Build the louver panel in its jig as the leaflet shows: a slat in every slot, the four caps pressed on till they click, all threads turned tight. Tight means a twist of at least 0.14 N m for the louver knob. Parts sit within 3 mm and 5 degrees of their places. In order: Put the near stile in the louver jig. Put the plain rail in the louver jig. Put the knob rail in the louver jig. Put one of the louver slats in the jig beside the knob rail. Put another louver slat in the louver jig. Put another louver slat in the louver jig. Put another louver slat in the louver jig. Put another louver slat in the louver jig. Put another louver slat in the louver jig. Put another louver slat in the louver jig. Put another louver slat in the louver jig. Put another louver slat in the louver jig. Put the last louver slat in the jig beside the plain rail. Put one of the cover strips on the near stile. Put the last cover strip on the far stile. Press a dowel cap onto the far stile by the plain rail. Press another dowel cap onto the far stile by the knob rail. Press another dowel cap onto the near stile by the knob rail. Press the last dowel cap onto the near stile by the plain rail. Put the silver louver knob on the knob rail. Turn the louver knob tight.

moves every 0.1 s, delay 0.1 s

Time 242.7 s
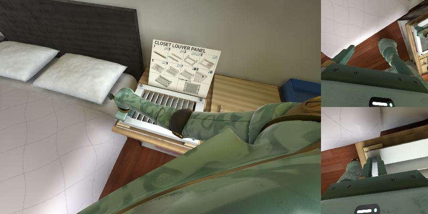C556 R446665346474596507531501595016e517594301 L365537267499600500588501547110e432505279 E472556

R500499500
R500498500
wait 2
R500499500
R500500500500500500512
hold
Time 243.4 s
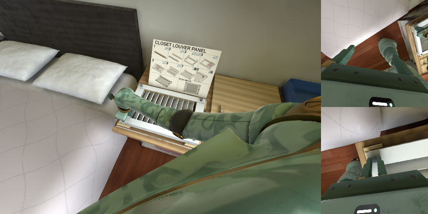C556 R446665345474596507531501595016e518594300 L365537267499600500588501547110e433505278 E472556

hold
hold
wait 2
R500492500
R503484499500501500500
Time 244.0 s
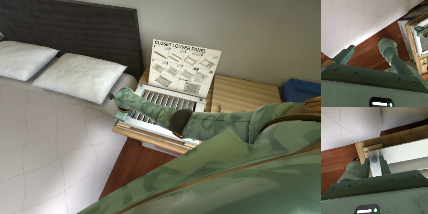C556 R446665345474596507531501595028e518594300 L365537267499600500588501547110e433505279 E472556

R517482495499505500500
R532486491498509499500
R545492489498513499500
R551498487498515499500
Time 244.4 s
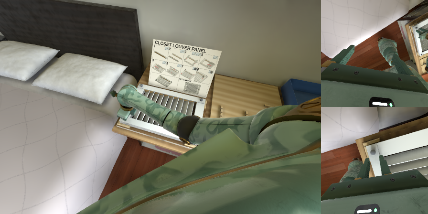C556 R453659343475597508538502593028e526600296 L365537267499600500588501547110e433505278 E472556

R553501486497515498500
R553502486497515498519
R554502487497515498500
R554501487497515498500
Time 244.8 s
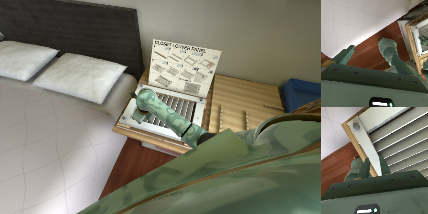C556 R475658338478597510557505582036e542609284 L365537267499600500588501547110e433505278 E472556

R554501486497516498500
R554501486497516498500
R554501486497515498500
R553501486497515498500
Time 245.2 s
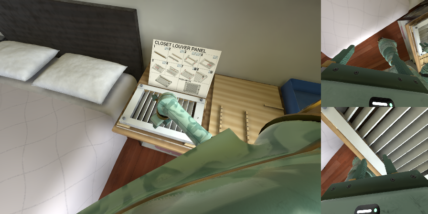C556 R498659332483598510574506566047e556611272 L365537267499600500588501547110e432505279 E472556

R553502486497516498500
R553501486497516498500
R554501486497515498500
R554501486497515498500
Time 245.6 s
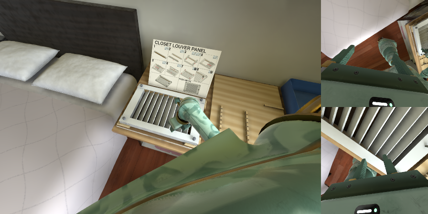C556 R521659327487599509588507547047e569610261 L365537267499600500588501547110e432505278 E472556

R553501486497515498500
R553501486498515498500
R552501486498515498500
R552500486497515498500e516488479
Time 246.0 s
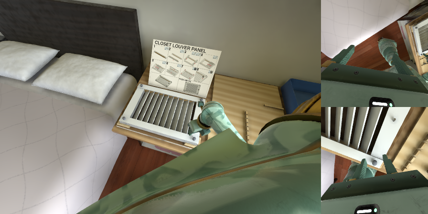C556 R544660321491599508596507526047e580606250 L365537267499600500588501547110e432505278 E472556

R553500487497515498500e515488480
R553501487497515498500e515487482
R552501486498515498500e515487484
R552501486498515498500e513487485
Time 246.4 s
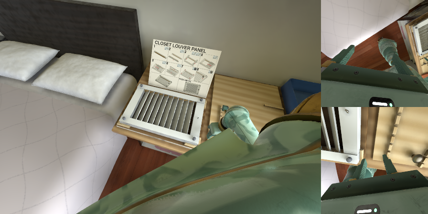C556 R567660315495600505600505503047e587600241 L365537267499600500588501547110e432505279 E472556

R552500486497515498500e512488488
R552501486497514498500e511489491
R548506488498513499500
R540512490498512499500
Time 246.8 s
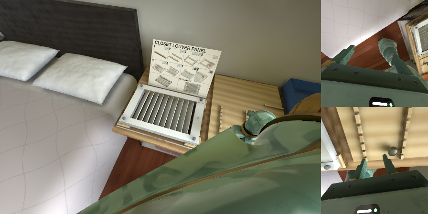C556 R590660309498600502598503480047e593594236 L365537267499600500588501547110e432505279 E472556

R525516493499508499500
R511517496
R503510498
R500503500500500499500
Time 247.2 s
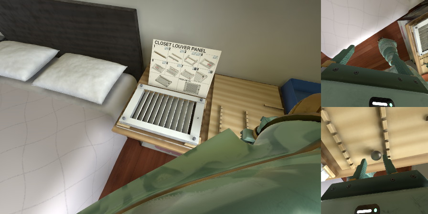C556 R602667306498600501595502468047e593594235 L365537267499600500588501547110e432505278 E472556

hold
hold
R501504499
R501509497499500500500
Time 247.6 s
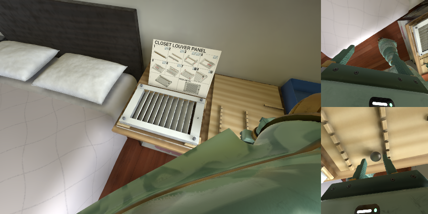C556 R602668306499600501595501468047e593594236 L365537267499600500588501547110e432505278 E472556

R501513498
R501515499
R501513500
R500510500
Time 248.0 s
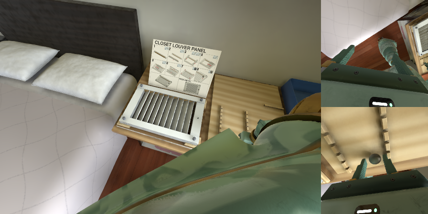C556 R602673305499600500595501468047e592595237 L365537267499600500588501547110e432505278 E472556

hold
R499501499500500500460
R500500499500500500460
R501500499500500500460
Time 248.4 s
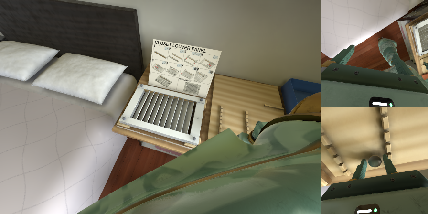C556 R602676305499600500595501468045e592596238 L365537267499600500588501547110e432505278 E472556

R501500500500500500490
R501500500500500500490
R500500500500500500490
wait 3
R500492500
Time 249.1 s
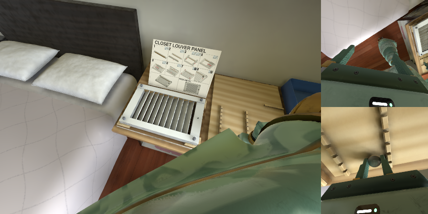C556 R603676305499600500595501468034e592596238 L365537267499600500588501547110e432505279 E472556

R500483500
R500473500e504494493
R498466501500499500500
R490465508500495500500
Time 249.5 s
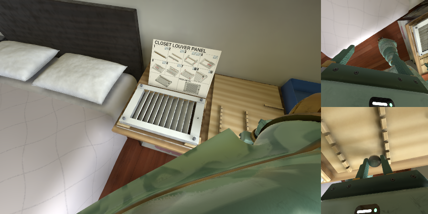C556 R603669305499600500595501468034e593594236 L365537267499600500588501547110e432505278 E472556

R482470515500490500500
R475482521499485500500
R471493524499483500500
R471497525500483501500
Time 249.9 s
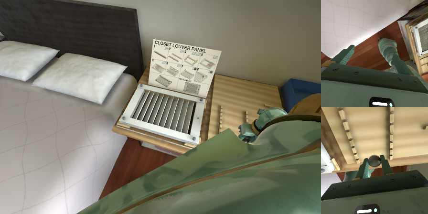C556 R596657311499600500598501482034e597592239 L365537267499600500588501547110e432505279 E472556

R471498524500482501500e499509526
R470498524500482500500
R470498524500483500500
R470497524500483501500
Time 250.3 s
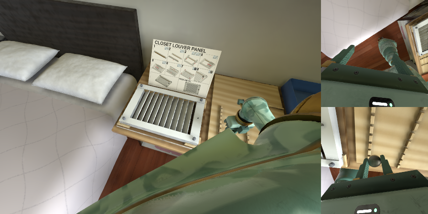C556 R583656321500600499600501509034e597596250 L365537267499600500588501547110e432505279 E472556

R470497525500482501500
R471498525500482500500
R471498524500483500500e489507531
R470497524500483501500e486507529
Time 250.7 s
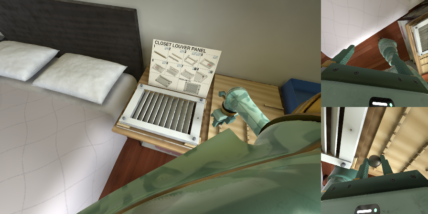C556 R570655332500600499594501535034e596598264 L365537267499600500588501547110e432505278 E472556

R470497524500482501500
R472499523500483500500
R475502520500485500500
R483506514501490501500
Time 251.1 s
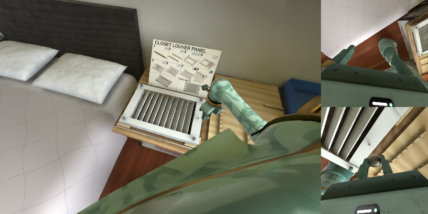C556 R557654342500600498581501559034e590601278 L365537267499600500588501547110e433505278 E472556

R490509508501494501500
R496507503
hold
hold
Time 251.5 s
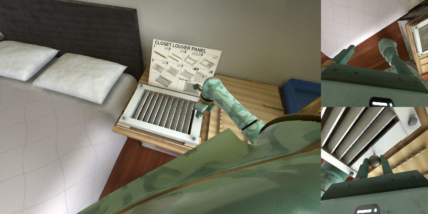C556 R552658347499600499574501567034e586601283 L365537267499600500588501547110e433505278 E472556

hold
R500503499
R500507499
R500509499
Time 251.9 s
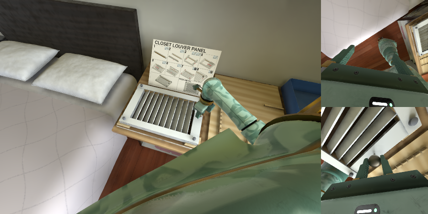C556 R552659347499600499574501567034e586601282 L365537267499600500588501547110e433505278 E472556

R500509500
R500507500
R500505500
R500504500
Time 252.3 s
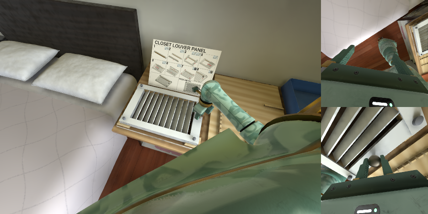C556 R552662347499600499574501567034e585602282 L365537267499600500588501547110e432505278 E472556

R500503499
R500503499
R500503499500502500500
R500502500500511500500
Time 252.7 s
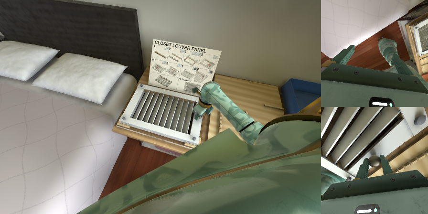C556 R552664347499600499575501567034e585602282 L365537267499600500588501547110e433505278 E472556

R501502499500523500500e489507494
R501502499500536500500
R501502500500547500500
R501502500500552500500
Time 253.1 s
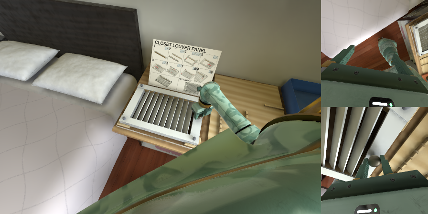C556 R552664347500600499595501531034e581605280 L365537267499600500588501547110e433505278 E472556

R501502500501553500500
R501502500501553500500
R501502500500553500500
R501501499500554500500
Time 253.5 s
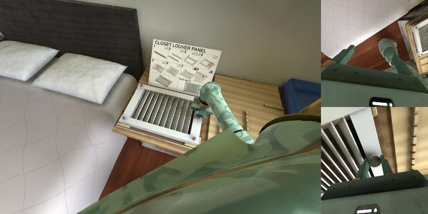C556 R552664347499600499589500455034e570609277 L365537267499600500588501547110e433505279 E472556

R501501499500554499500
R502501499500553499500
R502501499501551500500
R502501499500542500500
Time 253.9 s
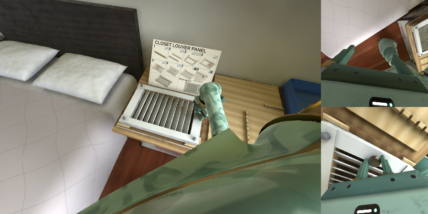C556 R552664347499600499531500405034e556611275 L365537267499600500588501547110e433505279 E472556

R502502499500531499500e484499500
R502502499500517499500
hold
hold
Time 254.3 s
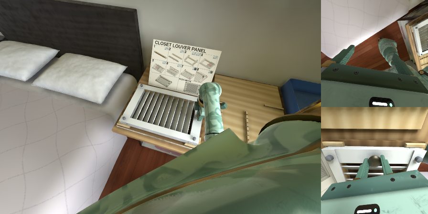C556 R552664347499600499493499400034e548611275 L365537267499600500588501547110e433505279 E472556

R502502499500489500511
R502501499500476500500
R501501499500463500500
R501501500500453500500e532499500
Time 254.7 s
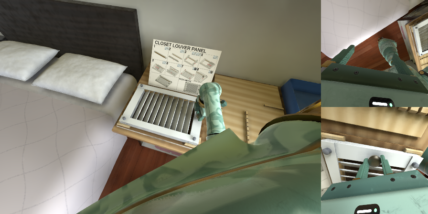C556 R552664347499600499517499401034e550611275 L365537267499600500588501547110e433505278 E472556

R501501500500449500500
R501500499500447500500
R500500499499447501500
R499500500499448501500
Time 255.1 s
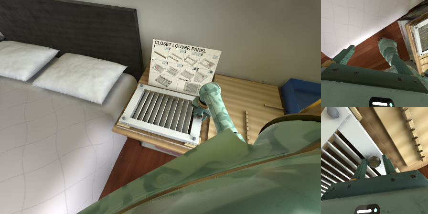C556 R552665347500600500580500441045e564610275 L365537267499600500588501547110e432505278 E472556

R500500500499449501500
R500500500499449501500
R500499500500448501500
R500499500500448501500
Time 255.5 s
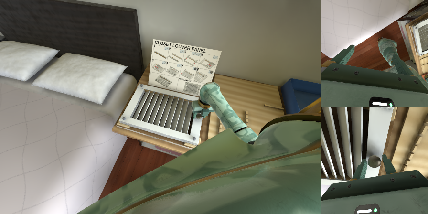C556 R552665347500600499599501514045e576607278 L365537267499600500588501547110e432505278 E472556

R500499499500449500500
R500500499500449500500
R500500500499448501500e516490510
R500500500499448500500
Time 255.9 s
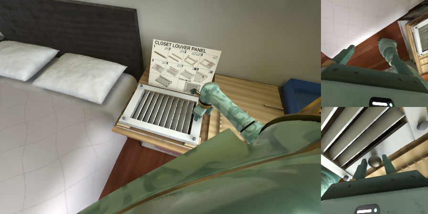C556 R552665347500600500560501580045e586602283 L365537267499600500588501547110e432505278 E472556

R500499500500448500500
R500499500500449501500e512489508
R500499500499449501500
R500499500500448500500
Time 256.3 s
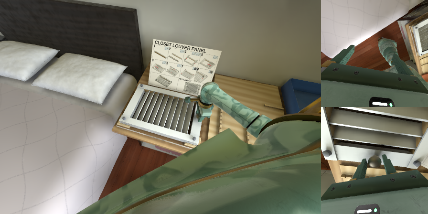C556 R552665347499600499487501599045e591597287 L365537267499600500588501547110e432505278 E472556

R500499500500448500500e509491507
R500500499500448501500
R500500499500448501500
R500499500500450500500e506492507
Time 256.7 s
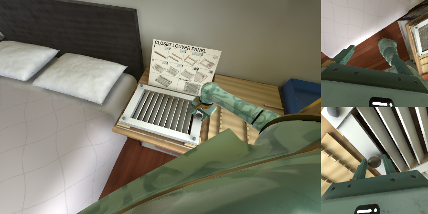C556 R552665347499600499420500561045e595593291 L365537267499600500588501547110e433505278 E472556

R500499500500459500500
R500499500500473500494
R500499500500496500500
R500500500500517500500
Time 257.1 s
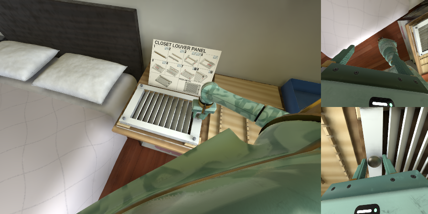C556 R552664347500600500401500514039e598590293 L365537267499600500588501547110e433505278 E472556

R500500499500535500494e495507493
R500500499500547500500
R500500500500552500494
R500500500500552500500
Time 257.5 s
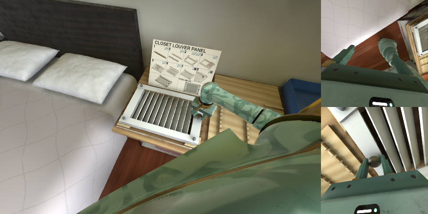C556 R552664347499600499424500565035e596592291 L365537267499600500588501547110e432505278 E472556

R500500500500552500494e491511490
R500500500500552500500
R500500500500552500500
R500500500500552500500
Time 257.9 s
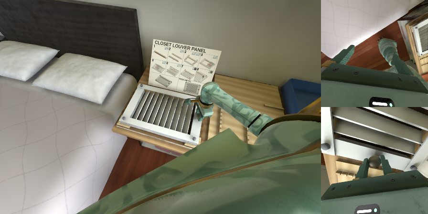C556 R552664347499600499492501600034e592596287 L365537267499600500588501547110e433505278 E472556

R500500499500553499500e486512490
R500500499500553500500
R500499500500552500500
R500499500500552500500
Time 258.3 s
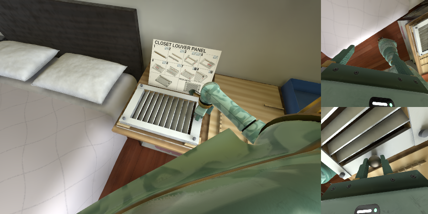C556 R552664347499600499565501576034e587601283 L365537267499600500588501547110e433505278 E472556

R500500500500552500500e479512489
R501499499500552499500
R501499499500552499500
R501499500501552499500
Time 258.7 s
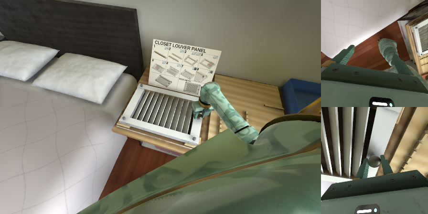C556 R552664347499600499600501508034e579606279 L365537267499600500588501547110e433505278 E472556

R501499500501552499500
R501499500501552499500
R501500499501552499500
R501499499500552499500
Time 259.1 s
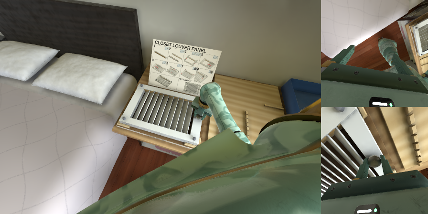C556 R552665347499600500576500435034e567610276 L365537267499600500588501547110e433505278 E472556

R501499499500552500500
R501499499500552500500
R501499499500551499500e470500501
R501499499500550499500
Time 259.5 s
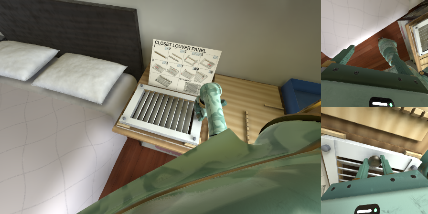C556 R552665347499600500507500400034e553611274 L365537267499600500588501547110e433505278 E472556

R501499499500541499500
R501499499500529499500
R501499499500516500500
hold
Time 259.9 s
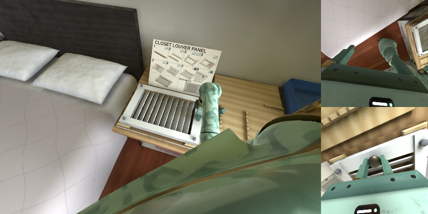C556 R552665347499600499455498411034e542611275 L365537267499600500588501547110e433505278 E472556

hold
R501499500501488500511e511502497
R501499500501476500500
R501499500500463500500
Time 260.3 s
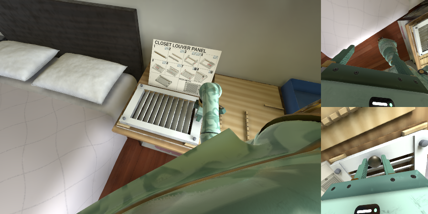C556 R552665347499600499463499407045e542611275 L365537267499600500588501547110e433505278 E472556

R500500500499453500500e530501499
R499500500499449501500
R499500500500448501500
R500500500500448501500
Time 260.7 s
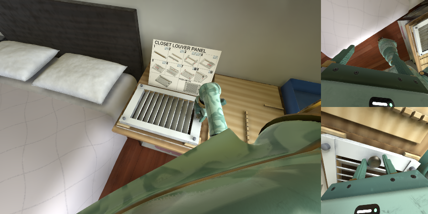C556 R552665347500600499530499405045e554611274 L365537267499600500588501547110e433505278 E472556

R500500500499448501500
R499500500499449501500e533494506
R499500500499449501500
R500500500499449501500
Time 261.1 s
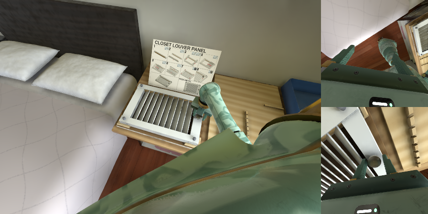C556 R552665347500600499589499454045e567609276 L365537267499600500588501547110e433505278 E472556

R500499499500449501500
R500499499500449501500
R500499500499449501500
R500500500499449501500
